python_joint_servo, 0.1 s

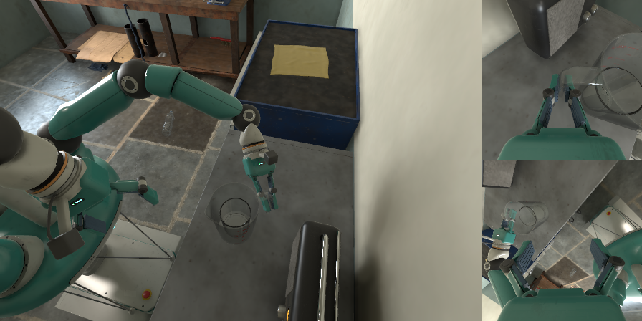R joints -37 21 80 -20 74 90, 476 -11 261, 28 13 -95, -73 -61 -30, 96. L joints 9 48 63 40 51 -89, 710 162 84, 45 -68 -59, -82 -58 4, 8. Torso joints 512. Camera 722 -133 662, -17 57 -80, 96 26 -2
right.servo_j([-0.653, 0.369, 1.403, -0.353, 1.284, 1.576])
right.gripper.move(0.096)
left.servo_j([0.153, 0.838, 1.105, 0.698, 0.884, -1.546])
left.gripper.move(0.008)
torso.move(0.512)

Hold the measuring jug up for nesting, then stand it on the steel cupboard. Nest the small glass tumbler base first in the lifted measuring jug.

left.servo_j([0.153, 0.837, 1.105, 0.697, 0.888, -1.540])
left.gripper.move(0.000)
